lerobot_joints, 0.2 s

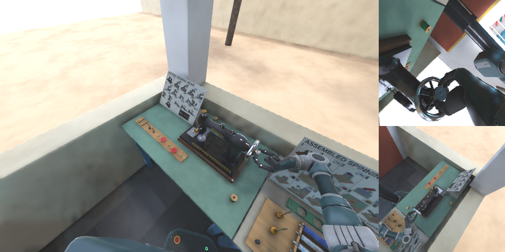R joints 29 40 -23 50 128 -106 156, 513 -239 227, 50 87 0, -86 50 -14, 32, tips 14 23 124, 24 69 125, 6 70 125, -10 43 56, -22 42 51. Torso joints 839. Base. Head 13 49. Camera 132 12 798, 64 15 -75, 22 -98 0
{"j1.pos": 28.9, "j2.pos": 40.4, "j3.pos": -23.0, "j4.pos": 49.7, "j5.pos": 127.7, "j6.pos": -106.1, "j7.pos": 156.2, "grip.pos": 33, "thumb_x.pos": 13.8, "thumb_y.pos": 22.6, "thumb_z.pos": 124.3, "index_x.pos": 23.8, "index_y.pos": 69.2, "index_z.pos": 125.2, "middle_x.pos": 5.7, "middle_y.pos": 70.2, "middle_z.pos": 124.9, "ring_x.pos": -9.7, "ring_y.pos": 43.4, "ring_z.pos": 55.7, "little_x.pos": -21.9, "little_y.pos": 41.7, "little_z.pos": 50.7, "t1.pos": 838.9, "forward.pos": 0.0, "left.pos": 0.0, "turn_left.pos": 0.0, "pan.pos": 12.8, "tilt.pos": 48.5}

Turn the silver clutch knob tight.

{"j1.pos": 28.8, "j2.pos": 40.0, "j3.pos": -22.9, "j4.pos": 49.1, "j5.pos": 128.4, "j6.pos": -106.5, "j7.pos": 157.0, "grip.pos": 18, "thumb_x.pos": 16.3, "thumb_y.pos": 44.6, "thumb_z.pos": 118.1, "index_x.pos": 22.5, "index_y.pos": 60.1, "index_z.pos": 122.3, "middle_x.pos": 5.4, "middle_y.pos": 60.4, "middle_z.pos": 121.5, "ring_x.pos": -9.8, "ring_y.pos": 43.6, "ring_z.pos": 55.5, "little_x.pos": -21.6, "little_y.pos": 41.7, "little_z.pos": 50.8, "t1.pos": 839.0, "forward.pos": 0.0, "left.pos": 0.1, "turn_left.pos": 0.0, "pan.pos": 12.7, "tilt.pos": 48.5}
